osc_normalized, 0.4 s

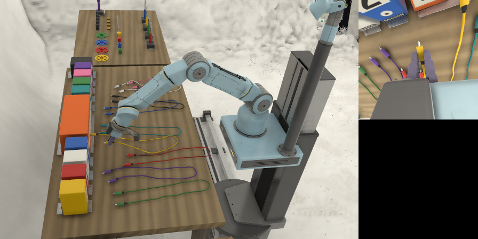R 748 94 76, 42 -2 -91, -6 -100 0, 11. Base. Camera 719 1279 1138, -18 -77 -62, -98 17 7

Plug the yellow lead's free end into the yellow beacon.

[-0.002, -0.002, 0.141, 0.000, 0.000, 0.000, 1.00, 0.000, 0.000, 0.000]
